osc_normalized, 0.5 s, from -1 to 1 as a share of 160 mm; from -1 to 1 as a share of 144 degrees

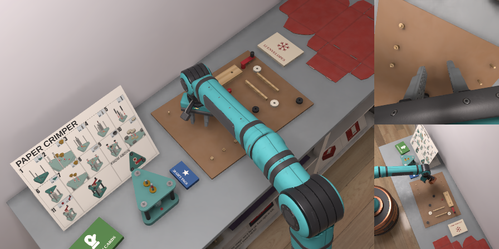R 721 103 105, -1 1 -100, 58 81 0, 38. Camera -152 376 1403, 55 -14 -82, -34 -94 -7

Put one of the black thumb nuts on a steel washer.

[0.288, -0.605, -0.187, 0.003, 0.001, 0.236, 0.31]
